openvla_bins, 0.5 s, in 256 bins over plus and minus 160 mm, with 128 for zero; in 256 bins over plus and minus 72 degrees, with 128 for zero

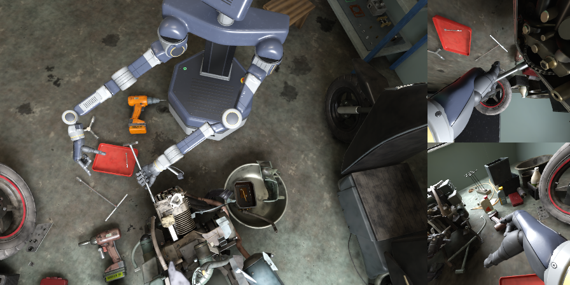R -549 99 1295, 66 58 48, -46 81 -35, 69, tips 15 -12 123, 15 101 125, 6 44 75, -10 40 66, -22 39 60. L -352 209 1266, -65 66 -39, 44 -10 -89, 0, tips 54 -100 78, 23 -47 56, 5 -45 53, -12 -42 47, -29 -42 44. Base. Camera 1641, 11 -37 -92

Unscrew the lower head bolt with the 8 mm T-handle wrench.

128 128 128 128 128 128 184 128 128 128 128 128 128 128 128 128 128 128 128 128 128 128 129 128 126 131 127 129 0 128 128 128 128 128 128 128 128 128 128 128 128 128 128 128 128 128 128
